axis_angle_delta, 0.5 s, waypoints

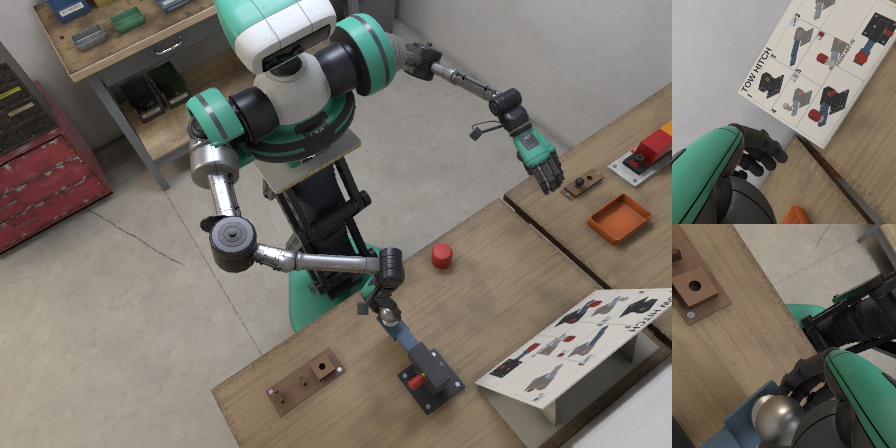R 488 -78 998, 41 16 -90, -84 -32 -44, 41, tips 17 18 124, 21 74 125, 4 75 125, -12 70 122, -28 71 110. L 440 441 1060, 37 19 -91, -90 30 -30, 75, tips 15 -2 124, 21 -91 125, 4 -92 125, -12 -92 122, -27 -90 109. Base. Camera 923 -332 2166, -52 21 -83, 53 84 -13

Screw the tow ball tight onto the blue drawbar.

right position: -0.4 0.6 -0.1; rotation: 0.00 0.00 -1.00 68.3; gripper: 2.6; thumb: 0.0 1.4 -0.2; index: -0.1 -0.6 -0.1; middle: 0.0 -0.4 -0.1; ring: 0.0 0.0 0.0; little: 0.0 0.0 0.0
left position: 0.0 0.0 0.1; gripper: 7.4; thumb: 0.0 0.0 0.0; index: 0.0 0.0 0.0; middle: 0.0 0.0 0.0; ring: 0.0 0.0 0.0; little: 0.0 -0.4 -0.2
base: 0.0 0.0 0.1
